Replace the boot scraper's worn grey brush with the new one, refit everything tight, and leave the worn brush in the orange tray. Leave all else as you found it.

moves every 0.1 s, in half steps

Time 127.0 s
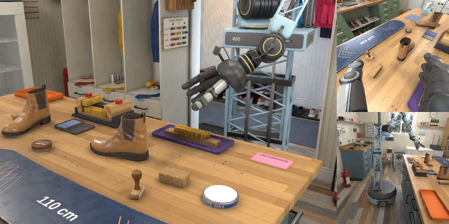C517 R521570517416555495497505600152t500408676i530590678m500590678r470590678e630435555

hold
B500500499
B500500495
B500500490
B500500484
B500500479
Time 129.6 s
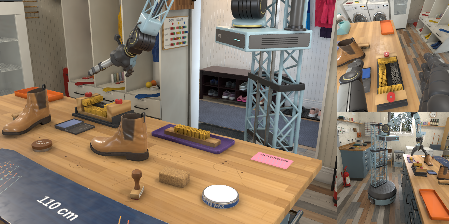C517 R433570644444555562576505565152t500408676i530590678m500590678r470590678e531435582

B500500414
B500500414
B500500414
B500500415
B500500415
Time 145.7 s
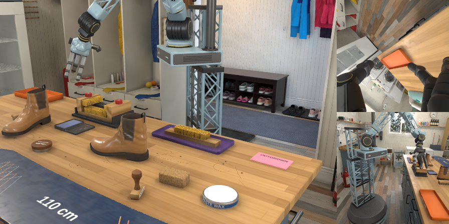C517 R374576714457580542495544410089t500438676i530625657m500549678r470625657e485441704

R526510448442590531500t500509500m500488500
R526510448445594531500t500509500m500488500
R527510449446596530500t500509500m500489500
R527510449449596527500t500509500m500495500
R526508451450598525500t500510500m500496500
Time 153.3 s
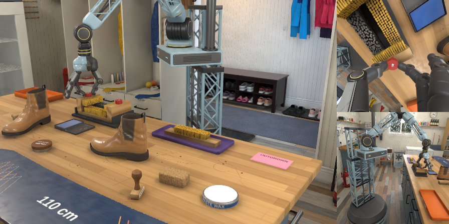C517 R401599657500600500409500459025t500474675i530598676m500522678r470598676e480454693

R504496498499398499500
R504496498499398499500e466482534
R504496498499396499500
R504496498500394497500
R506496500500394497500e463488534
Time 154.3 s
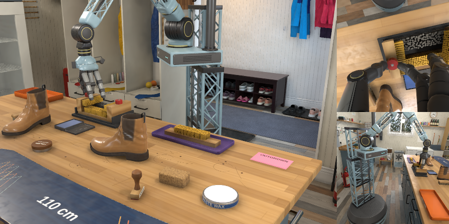C517 R401599657500600500568500427025t500474675i530598676m500522678r470598676e461447711

R504496501499394499500
R503494503499396499500
R503494503500396500500
R503494503500394500500e468500533
R501494501499394499500
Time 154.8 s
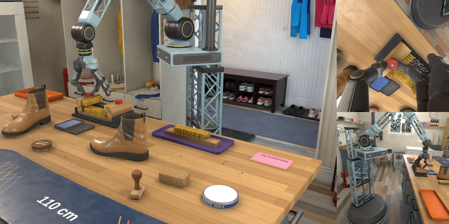C517 R402600657500600500599500513025t500474675i530598676m500521678r470598676e452447720

R501494501499396499500
R500494503499408499500e456508546
R500494500499424499500e446514554
R500494500499456499500
R499494501500484500500e481504521
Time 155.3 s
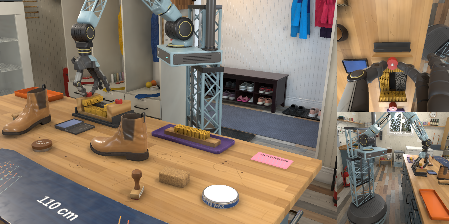C517 R402600657500600500565500576025t500474675i530598676m500522678r470598676e441450730

R500494500
hold
R500500503500500500500
hold
R499498501
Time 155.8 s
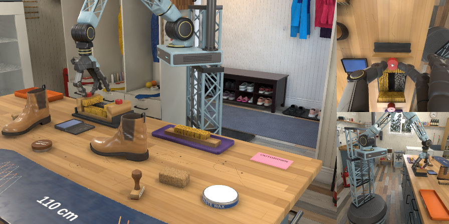C517 R402600657500600501564499577025t500474675i530598676m500522678r470598676e440450731

hold
R500500500
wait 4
R500496500500504500500t500510497m500484494
R500492500499508499500t500501500m500499500e495498512
R499492499497510500500t500499500m500501500e489500515
R499494501499514501500e492500512
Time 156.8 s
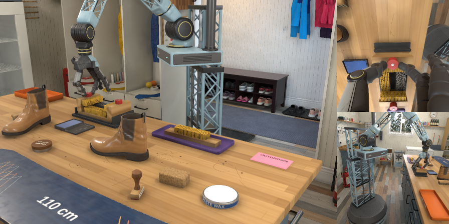C517 R402599657500600500567500574028t500473676i530598676m500524679r470598676e439451732

R500498500500520500500t500499500m500499499
R500500500500532500500t500498500m500500499
R500500500500560500500t500495500i500502499m500504500r500502499
R503500500501586501500t500494500i500514492m500506500r500514492
R503500500503602500500t500496500i500515491m500506500r500519487
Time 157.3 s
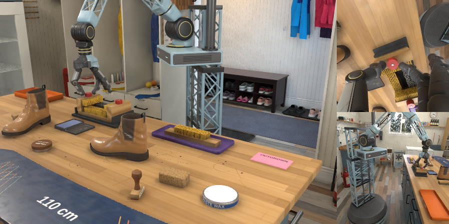C517 R402599657500600500592500539036t500469676i530602674m500528678r470602674e442449729

R500500500501606499500t500499500i500513491m500503500r500517488
R499500501500606500500i500509493r500513489e542490463
R500500503501606501500i500511492r500509493
R503500500501606501500i500510492r500506495
R500500500503606500500
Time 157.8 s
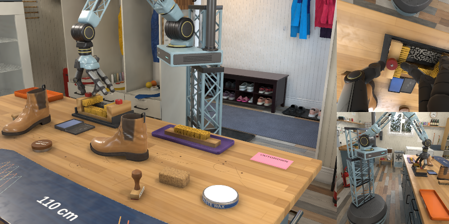C517 R402599657500600500589500455040t500467676i530619661m500531678r470623659e452447720

R499500501503608500500r500501499
R500500500501606501500i500501499
R501500501501606501500
R500500503501606501500e542502463
R499500501501606501500
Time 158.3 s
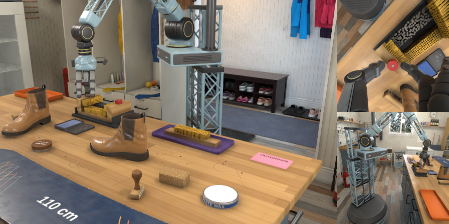C517 R402599657500600500503500400040t500468676i530624657m500531678r470624657e461447711

R501500499501606501500
R501500501501606501500
R500500503501606501500e541510461
R500500500500606500500
R501500499500604500500
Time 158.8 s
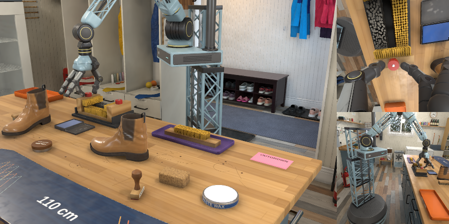C517 R402599657500600500419500441040t500468676i530625657m500531678r470624657e471449702

R500500500501602501500
R501500501503602500500e540518458
R500502500503602500500
R500502500501602501500
R499500501501600501500
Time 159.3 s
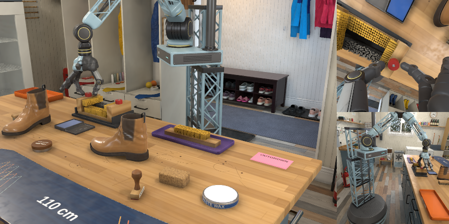C517 R402599657500600500402500521040t500468676i530625657m500531678r470624657e481453692

R501500501501600501500e538524464
R500500500501598501500
R500502500501598501500
R499500501501598501500e535528467
R499500501501596501500
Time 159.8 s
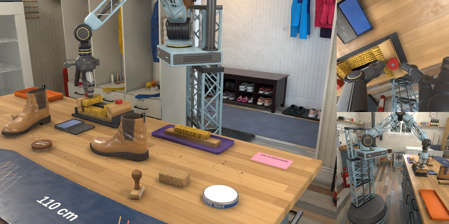C517 R402599657500600500464500593040t500468676i530625657m500531678r470624657e490460684

R500500500501594501500
R500500500500594500500e531534469
R499500501500594500500
R501502501503594500500
R500500500503592500500
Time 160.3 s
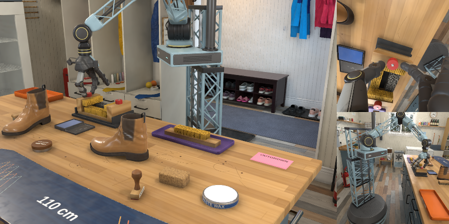C517 R402599657500600500547500588040t500468676i530625657m500531678r470624657e498468676

R499500501501592501500e524534473
R499500501501592501500
R499502501500586500500e528546469
R500502500500576500500
R500500500500550500500
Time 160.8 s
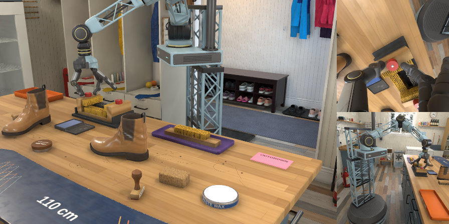C517 R402599657500600500596500529040t500468676i530625657m500531678r470624657e504478669

R501498501500522500500
R499500504
hold
Rm500499500
Rt500504500m500496500
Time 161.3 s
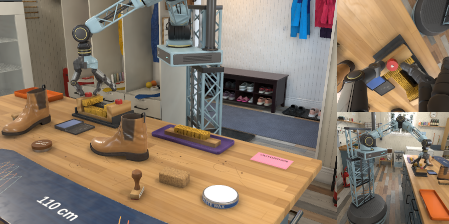C517 R402599657500600500598500519040t500468676i530625657m500531678r470624657e505479669

Rm500495500
Rt500504500m500495500
Rt500504500m500495500
Rt500504500m500495500
Rt500499500m500495500
Rt500501500m500498499
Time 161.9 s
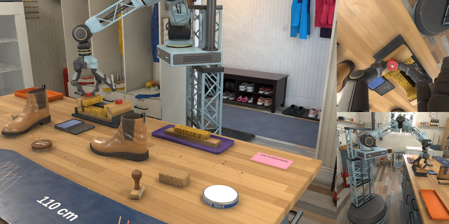C517 R402599657500600500598500519029t500471676i530625657m500524679r470624657e505479669

Rt500507498i500496503m500490496r500497503
Rt500513496i500493506m500482493r500493506
Rt500515495i500493506m500479492
R500498500500480500500i500492506r500492506e500500500
R500498500500452500500t500514495i500492506m500479492r500492506
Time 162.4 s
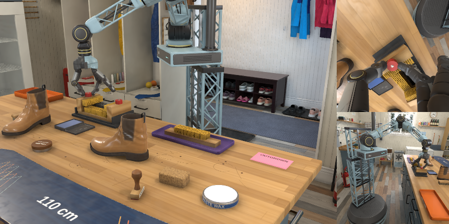C517 R402599657500600500596500529025t500473675i530615665m500522678r470616664e505479669

R500498500500428500500i500492506r500492506
R501498501499416499500i500492505r500492505
R501498501499410499500i500492505r500492505e480466522
R501498501499410499500i500493504r500493504
R503498500500408500500i500492504r500492504
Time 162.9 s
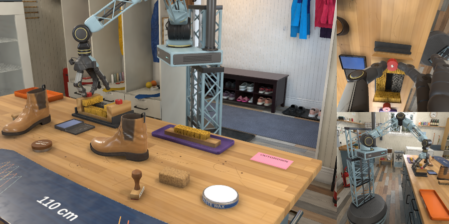C517 R401599657500600500549499587025t500473675i530604672m500522677r470604672e500471674

R501498501499408499500e479466527
R501498501499406499500i500495503r500494503
R504498501499404499500i500495502r500494502
R503498503497404500500e473466530
R503498503499404499500
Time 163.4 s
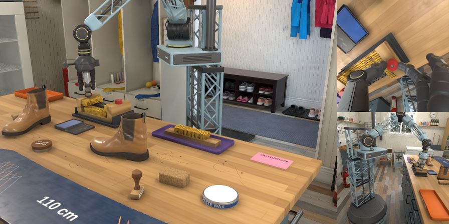C517 R401599657500600500466500594025t500473675i530595676m500522677r470594676e493463681

R504498501499404499500
R503498503499402499500
R503496503499402499500
R503498503499400499500e470474533
R504496504499400499500
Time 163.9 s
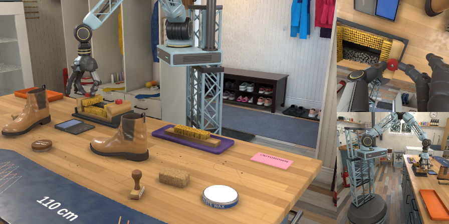C517 R401599657499600500405499532025t500473675i530595676m500522678r470594676e484456689

R504496504499398499500
R504498504499396499500
R502498504499396499500
R502496504500396497500e463484534
R502496504500396497500
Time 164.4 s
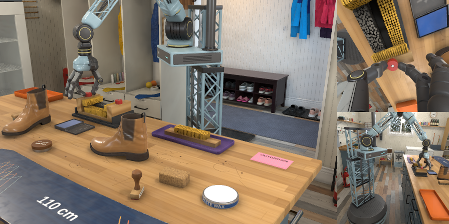C517 R401599657499600500418499443025t500474675i530595676m500522678r470594676e475450698

R502496504500396497500
R502496504499398499500
R502496504499396499500
R502496504499396499500e466492534
R500496503501396499500
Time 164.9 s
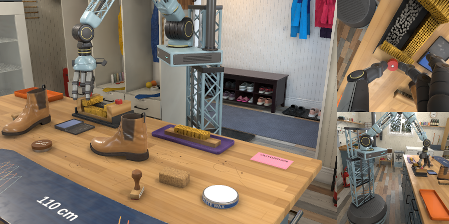C517 R401599657500600499488499401025t500474675i530595676m500522678r470594676e465448708

R500496503500396500500
R500496503499394499500
R500496503499392499500
R500496503500392500500
R500494503500392500500e468500533
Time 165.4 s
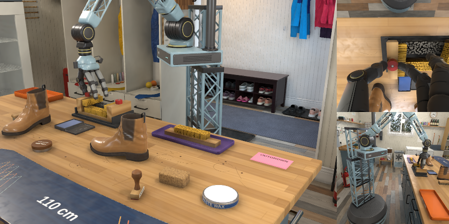C517 R402599657500600500581500442025t500474675i530595676m500522678r470594676e455447717

R499494501499394499500
R500496500499396499500
R500494500499396499500
R501494501500396500500e469504531
R501494501500396500500
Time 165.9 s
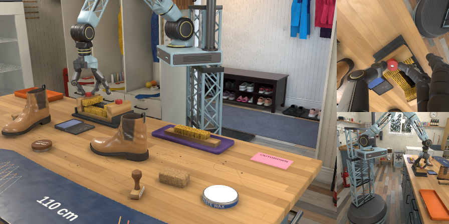C517 R402599657500600501595500532025t500474675i530595676m500522678r470594676e446448726

R501494501497396500500
R501494501499404499500
R501494501499418499500e447520552
R500494500500444500500e447522552
R500494500497474500500
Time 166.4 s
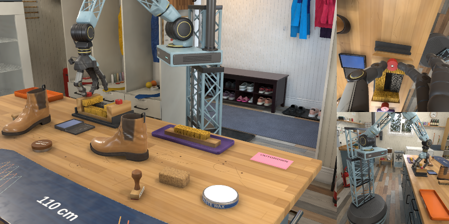C517 R401599658500600501551499586025t500473675i530595676m500522678r470594676e434453736

hold
R503494500500500500500
hold
hold
R501498501
hold
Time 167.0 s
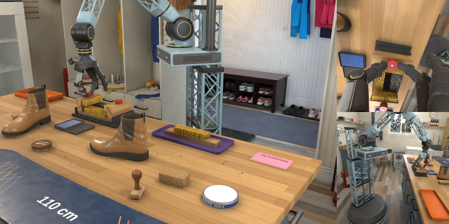C517 R402600658500600501551499586025t500473675i530595676m500522678r470594676e433453737

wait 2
R501496501500504500500t500509498m500487496
R501494501500508500500t500501500m500498500e495500509
R501494499500510500500t500499500m500501500e491502513
R500494500500512500500e492504512
R500496500500520500500t500500499m500500499
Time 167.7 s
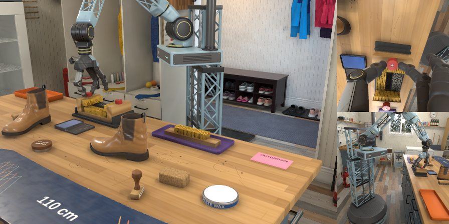C517 R402599658500600501555499583029t500471676i530595676m500524679r470594676e431454739

R501498501500532500500t500499499m500500499
R501500501500560500500t500496500i500504498m500504500r500504498
R501500501500586500500t500494500i500515492m500507500r500516492
R500500500501598501500i500517491m500506500r500518490
R500500500501602501500t500498500i500516490m500503500r500521487
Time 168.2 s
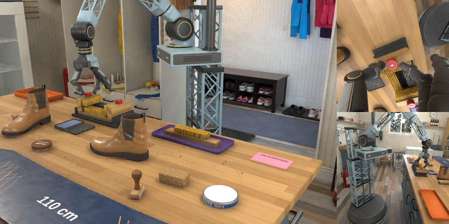C517 R402599658500600500593500537040t500467676i530607670m500530678r470607670e437451734

R500500500501604501500t500501500i500514490r500516489
R500500500500606500500i500512491r500511492
R500500500500604500500i500509493
R500500503501604501500r500502498e541488461
R501500501503604500500r500501499
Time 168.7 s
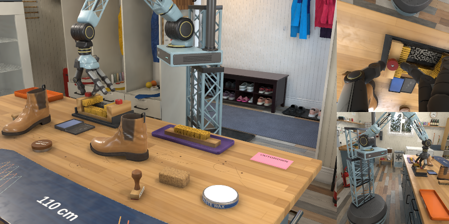C517 R402599657500600500589499455040t500467676i530623658m500530678r470624658e447448725

R501500499501604501500
R500502500501604501500
R500500503501604501500
R501498501500604500500
R500500500500604500500e541500464
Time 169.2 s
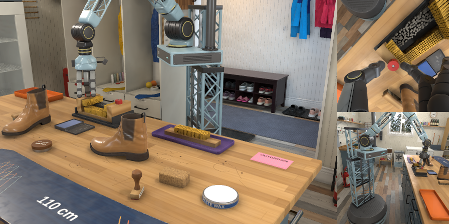C517 R402599658500600500505500400040t500467676i530624657m500530678r470624657e456446717

R500500500501604501500
R501500499503604500500
R500500500503604500500
R500500503501604501500
R501500501501604501500
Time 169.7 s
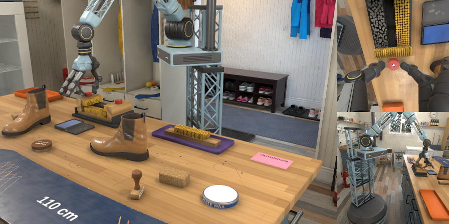C517 R402599658500600500422500438040t500467676i530624657m500530678r470624657e466448707

R503500500501604501500
R500502500501604501500
R500502500501604501500e542514460
R500500500501604501500
R500500500501604501500
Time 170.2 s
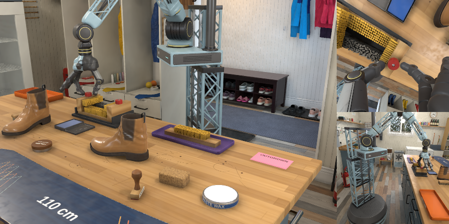C517 R402599657500600500404500528040t500467676i530624657m500530678r470624657e476451698

R499500501501602501500
R500500500501600501500
R500500500501600501500e538524461
R500502500501600501500
R500500500501598501500
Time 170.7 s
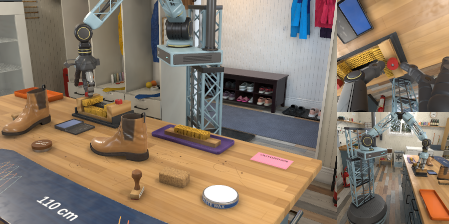C517 R402599657500600500456500590040t500467676i530624657m500530678r470624657e485456689

R500500500500598500500
R500500500500596500500e534530466
R499502501501596501500
R500502500503596500500e540542458
R500500503503594500500
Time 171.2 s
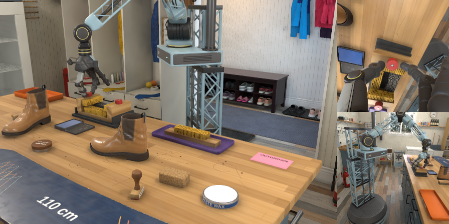C517 R402599657500600500549500587040t500467676i530624657m500530678r470624657e494464679

R499500501501592501500e532538467
R500500500501592501500
R500500500500584500500
R500500500500572500500e519528479
R497500503500546500500
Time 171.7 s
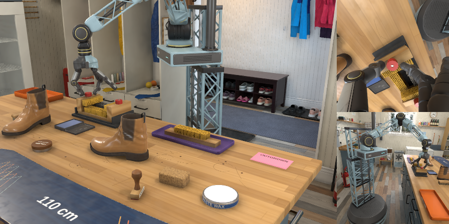C517 R402599657500600500596500527040t500467676i530624657m500530678r470624657e501472673

R501502501500520500500
hold
hold
R500498500m500499500
Rt500504500m500496500
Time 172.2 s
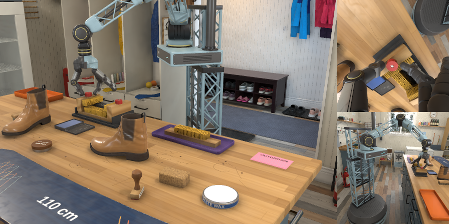C517 R402599657500600500598500519039t500467676i530624657m500530678r470624657e502474672

Rm500495500
Rt500504500m500495500
Rt500504500m500495500
Rt500504500m500495500
Rt500499500m500495500
Rt500502500m500497499
Rt500507498i500496503m500489496r500496504
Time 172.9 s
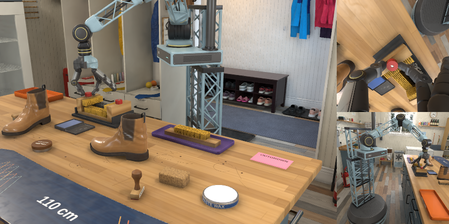C517 R402599657500600500598500519029t500471676i530624657m500523678r470624657e502474672

Rt500513496i500493506m500481493r500493506
R499500501500498500500t500515495i500492506m500479492r500493506
R499500501500478500500t500515495i500492506m500479491r500492506
R499498501500450500500i500492506r500492506
R499498501500426500500i500492505m500479492r500492506
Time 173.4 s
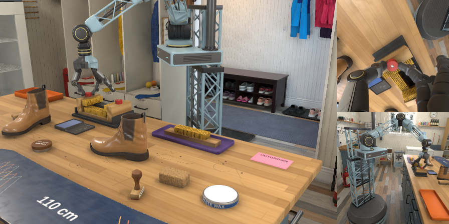C517 R402599657500600500594500535025t500473675i530613666m500522678r470614666e500472673

R500498500500414500500i500492505r500492505
R500498500499408499500i500492505r500493504e477470525
R500498500499406499500i500492505r500495503
R500498500499404499500i500492505r500494503
R500498500499404499500i500494503r500494503
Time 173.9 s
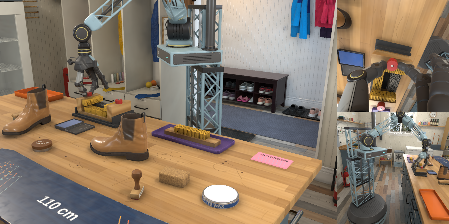C517 R401599657500600501538499592025t500473675i530601674m500522678r470604672e493464680

R500498500497404500500e472470528
R500498500497402500500i500498501r500495502
R501498499499402499500i500497501r500495502
R501498499499400499500
R503498500499400499500
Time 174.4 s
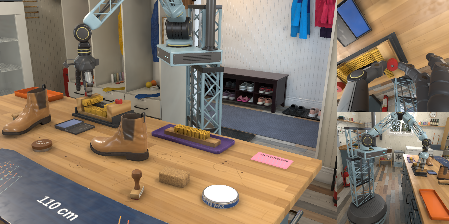C517 R401599657500600500452500588025t500473675i530595676m500522678r470596676e485457688

R503498500499400499500
R503498500499400499500e469480534
R503498500499400499500
R503498500499398499500
R503498500499396499500
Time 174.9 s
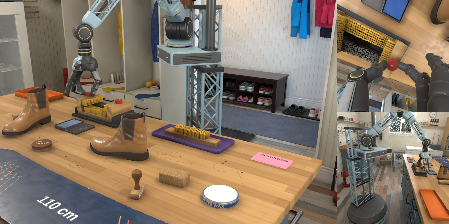C517 R401599657499600501401499516025t500474675i530595676m500522678r470596676e476451697

R504498501497396497500
R504498501497394497500
R501496501499394499500e465488533
R501496501499396499500
R504498501500396497500
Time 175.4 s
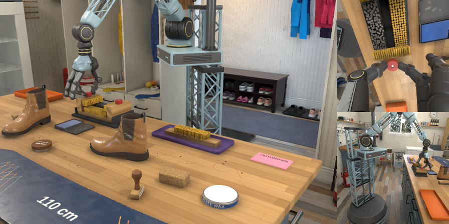C517 R401599657499600500430499429025t500474675i530595676m500523678r470595676e467448706

R503496503500396497500
R503496503499394499500
R503496503499394499500
R501496501500396500500
R501496501500396500500e469500531
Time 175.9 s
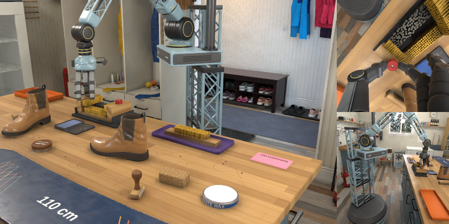C517 R402599657500600500517500402025t500474675i530595676m500523678r470595676e456447716

R501496501499396499500
R500496503499394499500
R500496503500394500500
R500496503500396500500
R500496503500396500500e468506533
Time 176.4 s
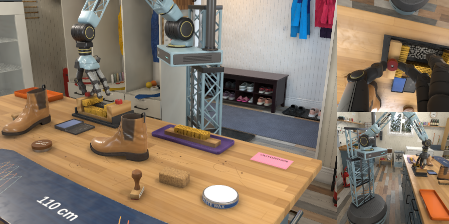C517 R402599657500600500590500457025t500474676i530595676m500522678r470595676e447448725

R499496501499396499500
R499494501499396499500
R499494501499396499500
R499494501500396500500e468512533
R499494501499398501500
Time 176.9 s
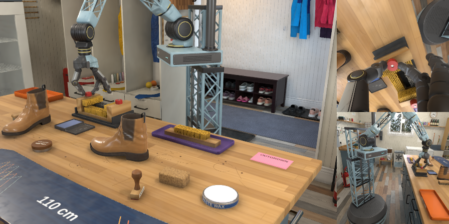C517 R402599658500600500592499540025t500474675i530595676m500522678r470595676e437451734

R500494500499406499500
R499494501499418499500e453524546
R499494501499442499500e454526545
R499494501499474501500
R500494500
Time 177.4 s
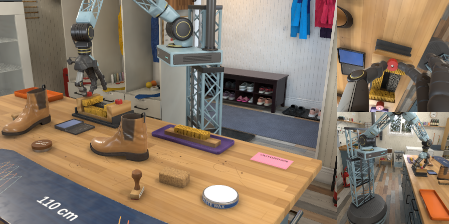C517 R401599658500600501544499590025t500474676i530595676m500522678r470595676e428457742

hold
hold
R499500501500500500500
hold
hold
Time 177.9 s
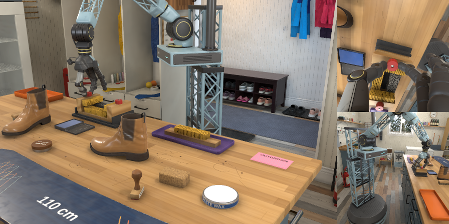C517 R401600658500600501544499590025t500474675i530595676m500522678r470595676e428457742

hold
R500500500
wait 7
R500496500500504500500t500511496m500482493
R500492500499508499500t500504499m500493498e494502513
R499492501499510499500t500499500m500501500e488504516
R499494501499512501500e491504513
